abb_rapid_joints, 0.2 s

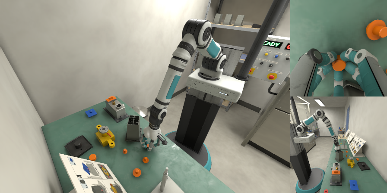R joints 12 51 106 1 12 58, 589 -108 868, 19 -4 -98, 31 -95 9, 22, tips 0 -18 147, 18 -6 148, 12 16 147, -11 15 147, -17 -6 147. Torso joints 816. Base. Camera 1005 148 1559, -67 -48 -57, -61 79 4
MoveAbsJ [11.7,51.2,106.1,1.2,11.7,58.4], vmax, fine, tool0;
g_MoveTo 21.7;
Set_thumb [0.0,-18.3,147.4];
Set_index [18.0,-5.7,147.5];
Set_middle [11.5,16.0,147.5];
Set_ring [-10.9,15.1,147.2];
Set_little [-17.5,-5.6,147.1];
Set_torso [816.0];
Set_base [0.0,0.0,0.0];

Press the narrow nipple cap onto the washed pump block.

MoveAbsJ [11.7,51.3,106.1,1.3,11.5,58.4], vmax, fine, tool0;
g_MoveTo 3.5;
Set_thumb [0.0,1.9,133.8];
Set_index [-11.8,3.8,126.4];
Set_middle [-6.7,-8.8,126.4];
Set_ring [6.8,-9.6,126.7];
Set_little [11.3,3.6,126.5];
Set_base [-0.1,0.1,0.0];
